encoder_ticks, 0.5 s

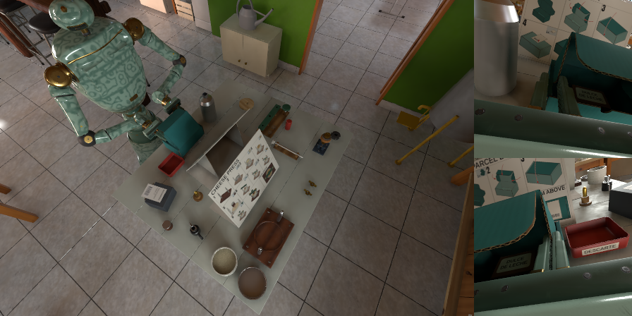R joints 39 28 -86 104 -19 -93 127, 491 -90 108, 99 0 -15, -1 -100 -3, 2. L joints 35 32 -86 112 -19 -99 128, 457 112 112, 99 3 -16, 4 -100 3, 16. Torso joints 369. Base. Camera 1301 -422 1156, -32 38 -87, 81 58 -4
2491,2364,1071,3234,1829,987,3493,2,2451,2415,1066,3319,1832,920,3506,16,369,0,0,2048

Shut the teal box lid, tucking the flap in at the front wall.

2490,2365,1072,3233,1831,989,3495,0,2571,2575,1005,3467,1975,1051,3307,16,369,0,0,2048
